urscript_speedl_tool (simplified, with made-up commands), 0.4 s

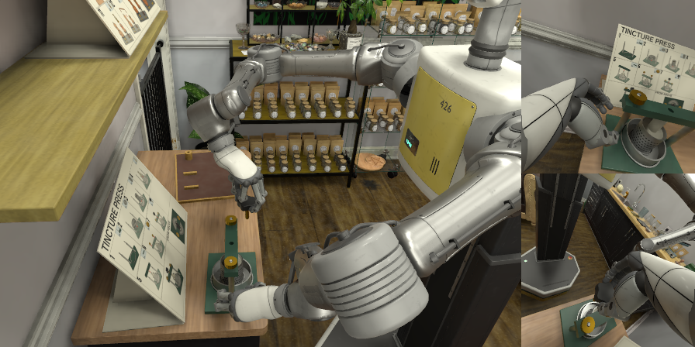R -21 603 773, 1 100 0, 74 -1 -67, 37, tips 14 24 134, 26 77 135, 7 77 135, -11 47 60. L -39 744 608, -30 65 70, 92 -1 40, 44, tips 14 -21 134, 26 -81 135, 7 -81 135, -11 -44 72. Base. Camera 1600, 1 56 83, 100 -2 0

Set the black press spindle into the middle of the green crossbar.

right: speedl(in_tool([-0.142, 0.020, 0.040, 0.01, 0.00, -0.58]), a=5)
right: rq_move(201)
right: set_thumb([0.000, 0.000, 0.000])
right: set_index([0.000, 0.000, 0.000])
right: set_middle([0.000, 0.000, 0.000])
right: set_ring([0.000, 0.000, 0.000])
left: speedl(in_tool([0.015, -0.001, 0.043, 0.00, 0.00, 0.00]), a=5)
left: rq_move(146)
left: set_thumb([0.000, 0.000, 0.000])
left: set_index([0.000, 0.000, 0.000])
left: set_middle([0.000, 0.000, 0.000])
left: set_ring([0.000, 0.000, 0.000])
set_base([0.000, 0.000, 0.000])
